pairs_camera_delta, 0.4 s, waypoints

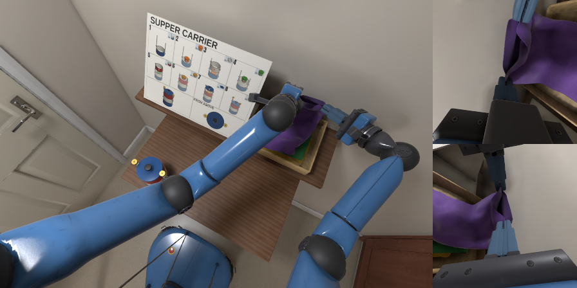R 349 -109 662, -49 -63 60, 27 -76 -59, 2. L 242 -161 676, 43 -42 80, -27 78 56, 2. Base. Camera 1037, 2 -40 -92

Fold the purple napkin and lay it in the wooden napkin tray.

R: position x=-1 y=+12 z=+19 rotation rx=-0.9 ry=+0.3 rz=+0.3 grip=+1 | L: position x=-2 y=+12 z=+20 rotation rx=+0.9 ry=-0.4 rz=-1.1 grip=+1 | base forward=+0 left=+1 turn_left=+0.0
